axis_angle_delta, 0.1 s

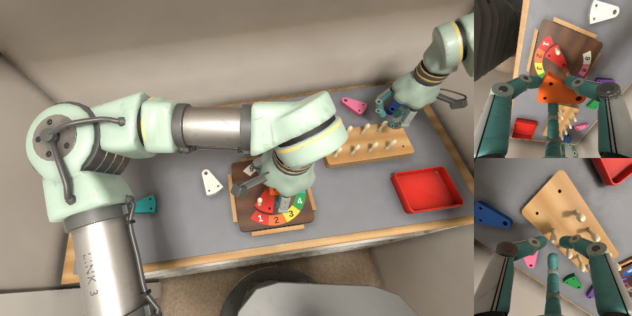R 634 -248 111, 0 0 -100, -47 88 0, 23, tips 0 -20 146, 17 10 146, -17 10 146. L 402 70 199, 6 1 -100, 52 85 4, 41, tips 0 29 146, 23 -13 146, -26 -15 146. Base. Camera 232 127 683, 43 6 -90, 3 -100 -5

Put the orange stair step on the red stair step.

right position: 0.0 0.0 -0.5; gripper: 2.3; thumb: 0.0 0.0 0.0; index: 0.1 0.0 0.0; middle: 0.0 0.0 0.0
left position: 0.1 0.1 -0.4; rotation: -0.75 -0.26 0.60 0.8; gripper: 2.6; thumb: 0.0 -1.1 -0.4; index: -1.6 0.6 -0.6; middle: 1.6 1.0 -0.6
base: 0.0 0.0 0.0
